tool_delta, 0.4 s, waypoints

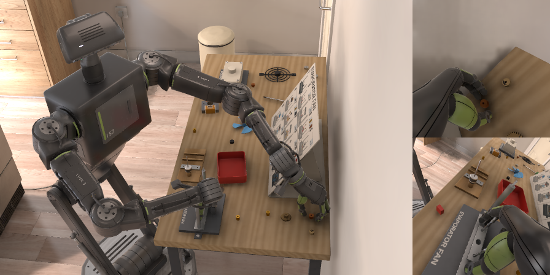R -100 1299 1162, -20 98 3, 18 1 98, 80, tips 15 -1 124, 24 94 125, 6 94 125, -10 40 66, -21 39 60. L 247 1315 1119, -1 100 -1, -93 0 36, 28, tips 15 -25 125, 24 -69 125, 6 -68 125, -10 -40 66, -21 -39 59. Base. Camera 2193, -4 65 76, 100 7 0

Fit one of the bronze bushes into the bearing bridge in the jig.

R500500500500500500501t500500500i500501500m500500500r500500500l500500500 L500500500500500500489t500493500i500504500m500505500r500500500l500500500 B500500500
